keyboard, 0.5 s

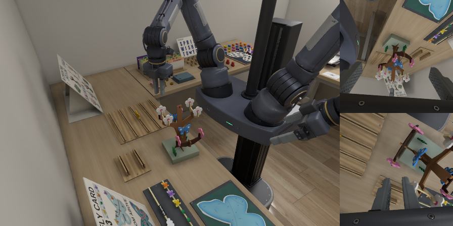R -61 451 791, 0 100 -1, 87 0 -49, 18. L 310 417 486, -52 73 44, -64 0 -77, 110. Base. Camera 731, -2 58 81, 100 4 0

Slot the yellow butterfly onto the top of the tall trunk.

R> a54 f59 w71 q21
